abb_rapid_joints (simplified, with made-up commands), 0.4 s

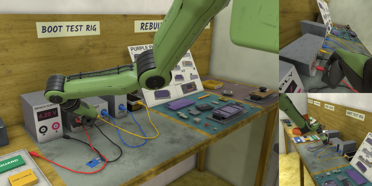R joints 11 35 68 -99 151, 369 -552 37, 21 -30 -93, -91 -40 -7, 0, tips 18 37 107, 19 53 108, 6 44 66, -10 42 59. Torso joints 810. Base. Camera 317 245 426, -19 -93 -32, -98 20 0
MoveAbsJ [10.9,34.5,67.5,-99.4,151.2], v10, fine, tool0;
g_MoveTo 0.0;
Set_thumb [17.9,37.4,106.7];
Set_index [18.8,53.4,108.3];
Set_middle [6.0,44.4,66.1];
Set_ring [-9.9,42.3,58.5];
Set_torso [810.1];
Set_base [0.0,0.0,0.0];

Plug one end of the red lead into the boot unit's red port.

MoveAbsJ [11.5,34.6,66.4,-98.6,150.9], v20, fine, tool0;
g_MoveTo 0.5;
Set_thumb [18.5,41.5,104.7];
Set_index [19.8,49.0,105.8];
Set_middle [6.5,44.3,65.7];
Set_ring [-9.9,42.3,58.6];
Set_base [0.1,0.0,0.0];
